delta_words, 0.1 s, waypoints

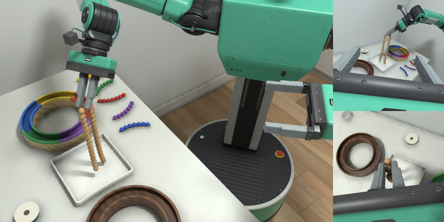R -209 545 571, -22 74 -64, -95 0 32, 13. L 207 447 458, -97 7 23, 23 -2 97, 110. Camera 835, -1 71 71, 100 1 0

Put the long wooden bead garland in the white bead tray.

R right 7 down 56 near 6 ccw 1 close 13 L right 0 tipaway 0
